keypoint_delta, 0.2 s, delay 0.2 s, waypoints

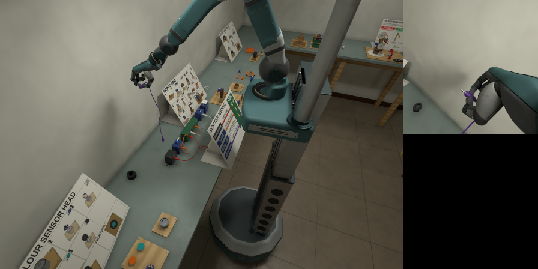R -270 538 856, -14 99 -9, -95 -11 28, 0, tips 17 35 105, 19 55 108, 6 45 62. Base. Camera 1043, 0 70 72, 100 0 0

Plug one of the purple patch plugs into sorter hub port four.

R500500500500500500500500500t501509495i502490494m500500500 B500500500
